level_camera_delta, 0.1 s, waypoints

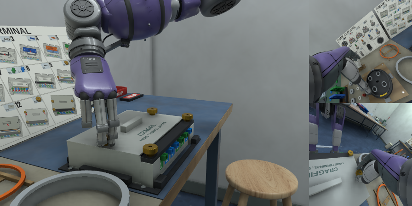R -89 172 444, 0 100 0, 32 0 -95, 18, tips 15 31 125, 24 64 126, 6 64 126, -10 40 66. L -212 -10 151, 0 100 0, 91 0 -42, 96, tips 15 12 123, 21 -106 124, 4 -106 125, -13 -107 122. Base. Camera 245, 0 25 97, 100 1 0

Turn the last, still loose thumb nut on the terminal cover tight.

R500500500501493499482t502519493i498488496m500490495r500500498 L500500500 B500500500
